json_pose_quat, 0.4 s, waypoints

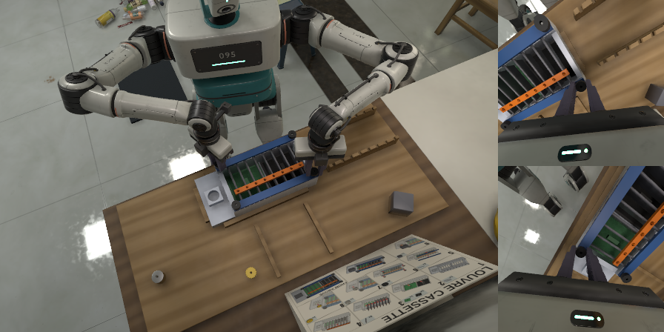R 393 -72 99, 0 0 -100, 76 65 0, 26. L 460 216 99, 1 1 -100, 8 100 1, 25. Base. Camera 869 39 1006, -45 -2 -89, 10 99 -7
{"right": {"position": [0.393, -0.072, 0.099], "rotation": [0.001, -0.417, -0.909, 0.000], "gripper": 0.026}, "left": {"position": [0.460, 0.216, 0.099], "rotation": [0.003, 0.040, 0.999, 0.003], "gripper": 0.025}, "base": [0.000, 0.000, 0.000]}

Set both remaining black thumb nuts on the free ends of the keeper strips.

{"right": {"position": [0.394, -0.073, 0.098], "rotation": [0.001, -0.781, -0.624, -0.001], "gripper": 0.020}, "left": {"position": [0.461, 0.215, 0.098], "rotation": [0.004, 0.486, 0.874, 0.002], "gripper": 0.020}}
